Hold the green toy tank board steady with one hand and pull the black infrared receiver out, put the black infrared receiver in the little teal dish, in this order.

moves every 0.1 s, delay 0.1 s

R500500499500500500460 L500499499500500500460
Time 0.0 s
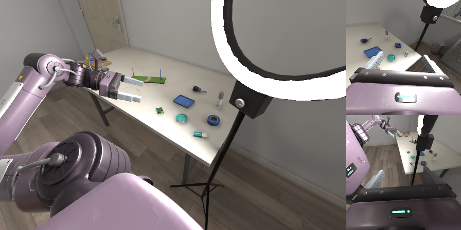C543 R581554266434531568570493571110e607570153 L474569358594533508512490401110e397569279

R496502502500502500460 L500502501500500501460
R491505507501504501460 L499507505500499504460
R485510513501506501500 L499513510500498506500
R479514519501509501460 L499518514500497508500
R474518524502510501465 L499522518500497509464
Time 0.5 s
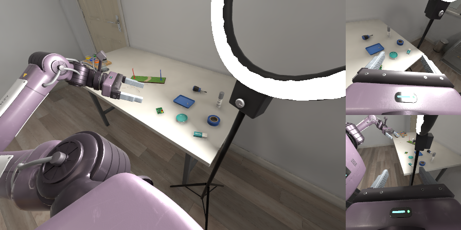C543 R575558273440530574576493564072e606574154 L474575362591541510515491402088e396566282

R470520527502510501500 L499525521500497509500
R468522529502511502500 L500527522500497508500e502494517
R467523530502511502500 L500528522500497508500
R467523530501510501500 L501528522500497509500
R468523530501510501500 L502528522500496509500
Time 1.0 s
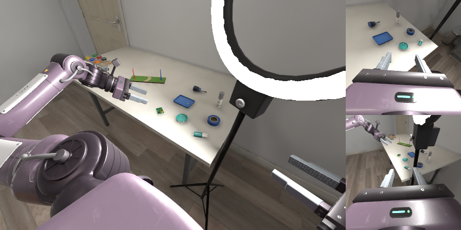C543 R558571289455526585587494548051e606588166 L474590375582555514521493402066e397560291

R469523530502511501500 L503527521500496509500
R468523529502511501500 L505527519500497509500
R468524530501510501500 L507527519500497509500e508497522
R470524531501510502500 L508527518500497509500e509498522
R470525532502510502500 L508524516500497509500e509498522
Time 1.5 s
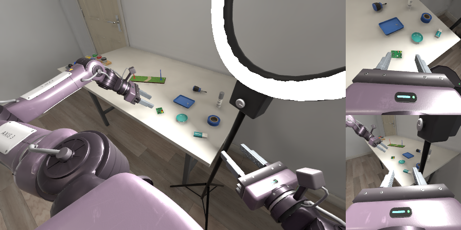C543 R541583306472522593595496530051e594608184 L477606386571568518528497404066e401557303

R471525532502510501500 L506520513500497509500e509497519
R472525532501511501500 L504514509500497507500e507495514
R474526533501511501500e477511535 L502509505500498506500
R475527534501510501500e493498547 L501504503
R477527535501510500500e497491555 L501501501500499501500
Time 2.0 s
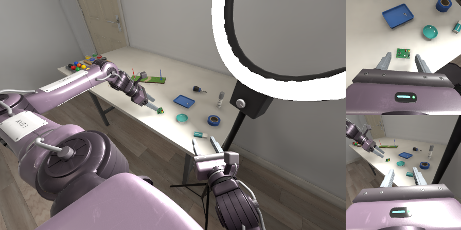C543 R526597325489520597599498511051e579617202 L480614392561576520531500405066e404556310

R479523531502511500500e494488555
R483518525502511501500e490486549
R488513518501509501500e488489538 L500498498501500500500
R492509512501506500500e488493526
R496505506501504500500e492496515
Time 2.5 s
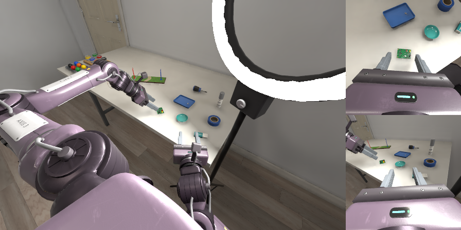C543 R518606337505518598600500495051e576612222 L480614391561576521532500405066e404556309

hold
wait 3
L500499498
R499498498 L500498498
hold
hold
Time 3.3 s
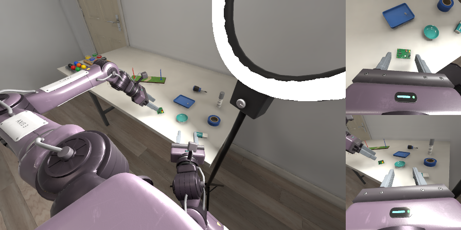C543 R517607339507517598600500493051e574611226 L480614391561576521532500405066e404556309

L500499498
L505501499
L510505500500501500500
L513511501
L513516502
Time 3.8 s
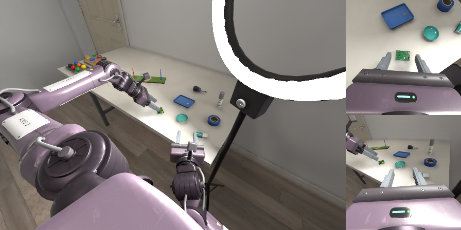C543 R517607339507517598600500493051e574611226 L483616392561576520531500405066e405556310

L508517501
L503514499
L500509498
R500499498 L499504498
hold
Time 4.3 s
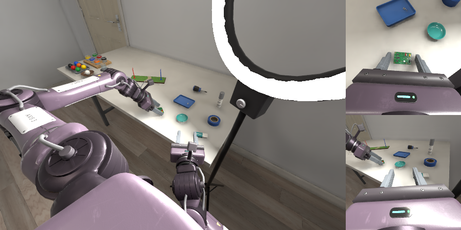C543 R517607338507517598600500493051e574611226 L486623392561576520531500405066e406555313

L500500499
hold
L500499499
hold
L500499500
L501499501500500500479
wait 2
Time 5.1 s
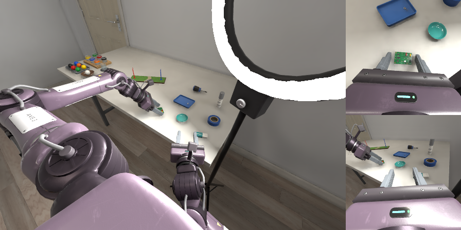C543 R517607338507517598600500493051e574611226 L486624393561576520532500405066e406555314

hold
hold
hold
hold
L500495499
L500490499
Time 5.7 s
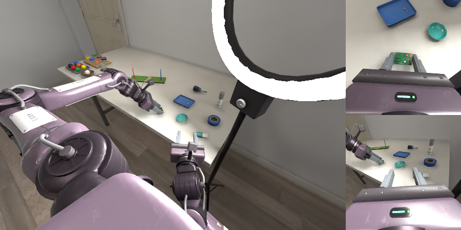C543 R517607338507517598600500493051e574611226 L486624393561576520531500405050e407555314

L500485499
L499482498e500504499
L500483498e500503501
L500487499
L500493499
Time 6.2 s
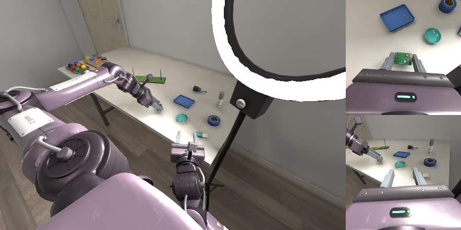C543 R517607338507517598600500493051e574611226 L486616393561576520532500405050e406556313

hold
hold
L505495493500503500500
L510490487500505500500
L515484480500506500500
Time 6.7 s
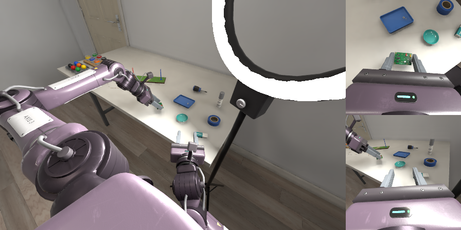C543 R517607338507517598600500493051e574611225 L487614391562576518529500404050e406555313

L519481474500508500500
L524481469500509500500
L528483464500509500500e502504502
L530488461500508500500
L531492460500508500500
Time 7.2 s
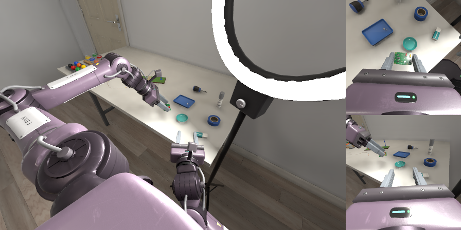C543 R517607338507517598600500493051e574611225 L498606377563577510516500401050e406556313

L532496460500509500500
L531497461500509499500
L526499465500508499500e505502509
L520499472500508500500
L514499481500507500500
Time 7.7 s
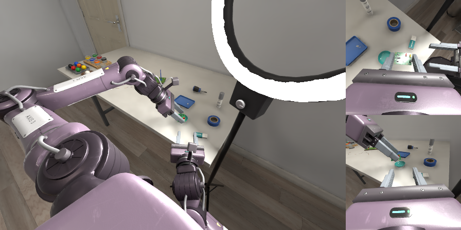C543 R517607338507517598600500493051e573611226 L516604356564577499499500400050e408556317

L509499487500505500500
L504499493
hold
L500499498
hold
R500499500
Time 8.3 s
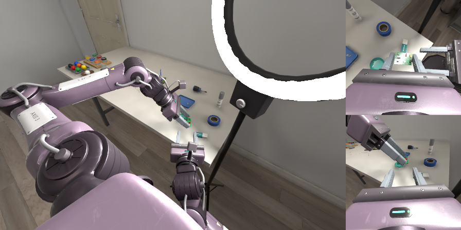C543 R517607338507517598600500493051e573611226 L519604351564577495493500400050e409555318

R500499504
R501499509e502494509
R501499516e504489514
R501499520e499491514
R501499519
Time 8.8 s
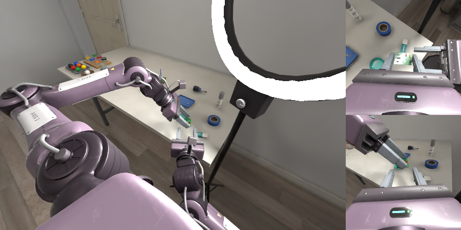C543 R517607346507517598600500493051e573608231 L519604351564577495493500400050e409555318

R501499515
R500498509
R501499504
hold
R500499499
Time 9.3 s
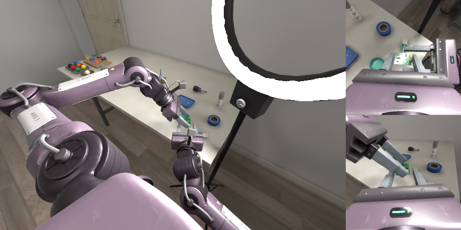C543 R518607351507517598600500493051e572607233 L519604351564577495493500400050e409555318

R499498499500500500460
R499499499500500500460
R500499498500500500460
hold
hold
